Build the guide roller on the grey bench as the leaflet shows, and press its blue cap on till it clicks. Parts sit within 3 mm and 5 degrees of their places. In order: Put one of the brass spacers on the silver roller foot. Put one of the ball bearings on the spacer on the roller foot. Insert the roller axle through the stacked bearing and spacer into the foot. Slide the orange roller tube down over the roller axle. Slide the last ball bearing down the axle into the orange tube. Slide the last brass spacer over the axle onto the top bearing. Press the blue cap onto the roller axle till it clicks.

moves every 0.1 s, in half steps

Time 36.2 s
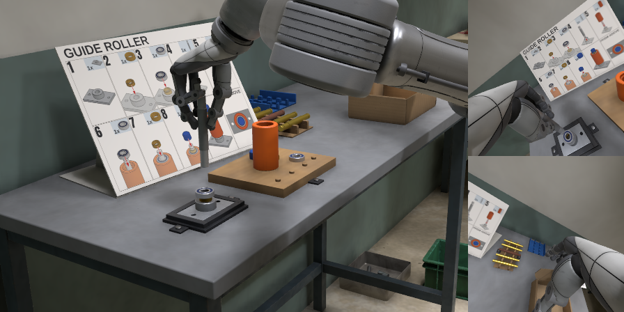C518 R572528626500600500444500583104t509490633i525612635m507613635r489613631e663508633 L484570514496600503583505444007t516462634i526442635m507437635r489454560e520521409

L499554492t501487496
L502532499t501487496
L504514500t501487496
Lt501487496
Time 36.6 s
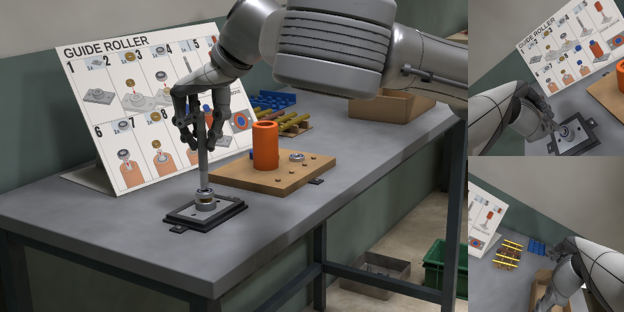C518 R572528626500600500444500583104t509490633i525612635m507613635r489613631e663508633 L483577513496600503583505444007t516462634i526442635m507437635r489454560e520522408

Lt501487496
Lt501487496
Lt501487496m499508496
Lt501487496
Lt501487496
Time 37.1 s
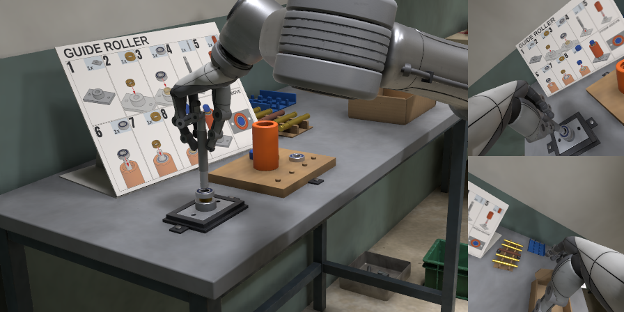C518 R572528626500600500444500583104t509490633i525612635m507613635r489613631e663508633 L483577513496600503583505444007t516462634i526442635m507437635r489454560e520522408

Lt501487496i499504499
L504496500t500487496
Lt500487496
Lt500487496
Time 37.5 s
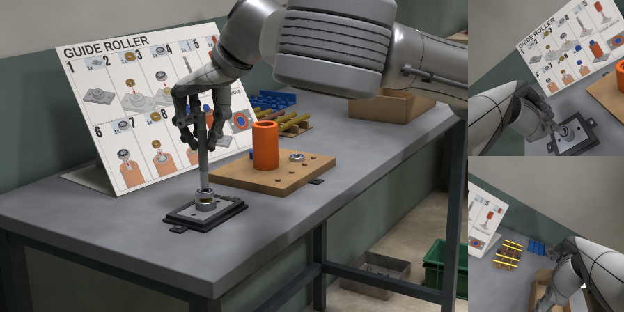C518 R572528626500600500444500583104t509490633i525612635m507613635r489613631e663508633 L483577513496600503583505444007t517462634i526441635m507437635r489454560e520522408

L503496501t500487496
Lt500487496
Lt500487496
L504498500503500501500t500487496
L505502502t500487496
